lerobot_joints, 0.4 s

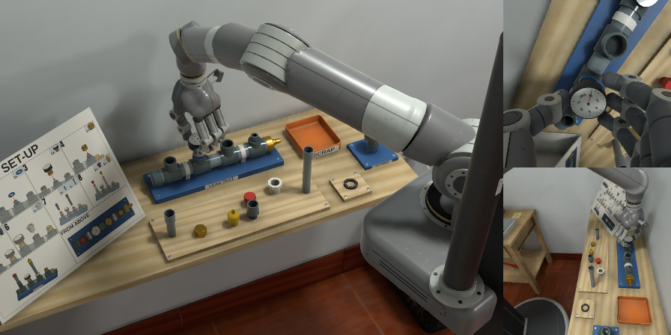R joints -32 67 -41 70 26 69 136, 736 114 116, 0 1 -100, -98 -19 -1, 45, tips 0 -33 176, 30 27 177, 0 35 179, -30 27 177. Torso joints 873. Base. Camera -485 941 1395, 56 -46 -68, -64 -77 -1
{"j1.pos": -31.5, "j2.pos": 66.8, "j3.pos": -40.7, "j4.pos": 69.6, "j5.pos": 26.0, "j6.pos": 69.0, "j7.pos": 135.7, "grip.pos": 29, "thumb_x.pos": 0.0, "thumb_y.pos": -33.4, "thumb_z.pos": 176.0, "index_x.pos": 30.3, "index_y.pos": 26.9, "index_z.pos": 176.8, "middle_x.pos": 0.0, "middle_y.pos": 34.6, "middle_z.pos": 178.6, "ring_x.pos": -30.3, "ring_y.pos": 26.7, "ring_z.pos": 177.1, "t1.pos": 873.5, "forward.pos": 0.0, "left.pos": 0.0, "turn_left.pos": 0.0}

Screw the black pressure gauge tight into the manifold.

{"j1.pos": -31.4, "j2.pos": 66.5, "j3.pos": -40.2, "j4.pos": 69.9, "j5.pos": 25.6, "j6.pos": 68.7, "j7.pos": 133.9, "grip.pos": 30, "thumb_x.pos": 0.0, "thumb_y.pos": -34.5, "thumb_z.pos": 176.1, "index_x.pos": 30.3, "index_y.pos": 27.0, "index_z.pos": 176.7, "middle_x.pos": 0.0, "middle_y.pos": 35.7, "middle_z.pos": 178.6, "ring_x.pos": -30.3, "ring_y.pos": 27.7, "ring_z.pos": 177.1, "t1.pos": 873.5, "forward.pos": 0.1, "left.pos": 0.0, "turn_left.pos": 0.0}
